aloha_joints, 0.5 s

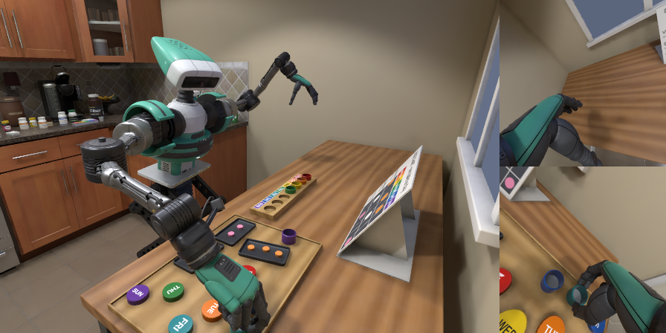R joints 95 69 -89 55 104 -52 -22, 603 -573 42, 0 1 -100, 100 4 0, 33, tips 15 24 124, 24 71 125, 7 72 125, -10 40 64, -21 39 58. L joints 124 85 -72 112 78 -104 45, 430 421 309, 1 0 -100, -91 -42 -1, 96, tips 15 12 123, 21 -106 124, 4 -106 125, -13 -107 122, -28 -104 102. Torso joints 210. Base. Camera 776 -893 464, -41 85 -34, 90 43 0
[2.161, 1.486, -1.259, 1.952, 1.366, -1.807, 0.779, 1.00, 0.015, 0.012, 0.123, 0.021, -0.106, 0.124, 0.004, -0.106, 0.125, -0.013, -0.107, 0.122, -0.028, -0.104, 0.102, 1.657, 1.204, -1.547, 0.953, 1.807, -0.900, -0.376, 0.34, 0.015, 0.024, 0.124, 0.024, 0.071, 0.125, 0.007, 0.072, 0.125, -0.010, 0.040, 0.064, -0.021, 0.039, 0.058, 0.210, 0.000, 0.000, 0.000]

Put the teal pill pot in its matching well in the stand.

[2.161, 1.487, -1.259, 1.952, 1.367, -1.807, 0.778, 1.00, 0.015, 0.012, 0.123, 0.021, -0.106, 0.124, 0.004, -0.106, 0.125, -0.013, -0.107, 0.122, -0.028, -0.104, 0.102, 1.744, 1.273, -1.529, 1.147, 1.679, -0.979, -0.200, 0.18, 0.016, 0.038, 0.121, 0.023, 0.064, 0.123, 0.006, 0.064, 0.123, -0.010, 0.040, 0.059, -0.021, 0.040, 0.054, 0.210, 0.000, 0.000, 0.000]
